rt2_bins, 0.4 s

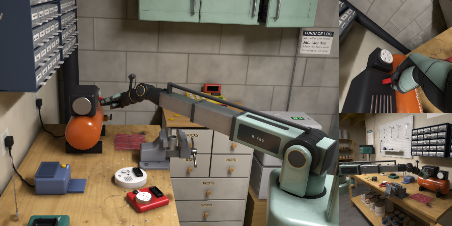R 914 -327 206, 89 38 -24, 25 -87 -43, 0, tips 15 42 123, 24 51 125, 7 50 125, -10 41 60. Camera 228 1160 738, 23 -92 -33, -97 -26 5

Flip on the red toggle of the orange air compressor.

0 126 127 135 128 128 128 255 129 140 123 126 121 125 127 123 125 128 128 128
